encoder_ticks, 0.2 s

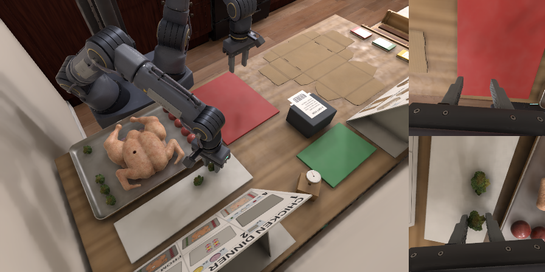R joints -34 64 -22 58 1 67 93, 583 19 37, 1 0 -100, -94 -34 -1, 31. L joints -44 0 -53 115 -22 64 0, 341 315 138, 0 0 -100, 0 -100 0, 49. Torso joints 492. Base. Camera 904 -173 742, -50 28 -82, 56 82 -7
1659,2778,1799,2707,2060,2814,3103,31,1548,2048,1444,3354,1797,2774,2052,49,492,0,0,2048

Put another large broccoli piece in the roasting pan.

1649,2706,1797,2762,2046,2830,3068,29,1547,2048,1444,3354,1796,2774,2053,49,492,0,0,2048
